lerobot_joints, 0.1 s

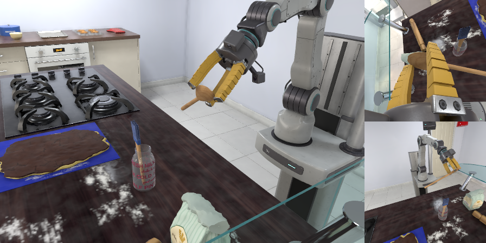R joints -11 7 98 26 13, 574 100 312, 74 14 -66, 4 -99 -16, 56. Torso joints 492. Camera 928 552 533, -48 -75 -45, -85 53 3
{"j1.pos": -10.9, "j2.pos": 7.1, "j3.pos": 98.3, "j4.pos": 25.6, "j5.pos": 12.6, "grip.pos": 56, "t1.pos": 491.8}

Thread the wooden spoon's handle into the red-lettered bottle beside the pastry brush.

{"j1.pos": -7.2, "j2.pos": 7.4, "j3.pos": 95.7, "j4.pos": 19.3, "j5.pos": 22.1, "grip.pos": 40, "t1.pos": 491.8}
